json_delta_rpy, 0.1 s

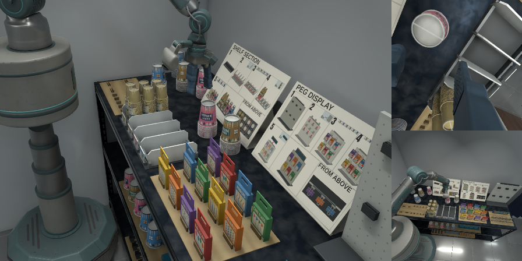R 551 -359 184, -12 -3 -99, -95 -29 13, 70. Base. Camera 80 -1509 746, 34 79 -51, 92 -38 2

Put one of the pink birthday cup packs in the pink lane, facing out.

{"arm": {"position": {"x": 7.7, "y": -5.7, "z": -8.2}, "rotation": {"roll": 0.0, "pitch": -0.4, "yaw": -1.2}}}
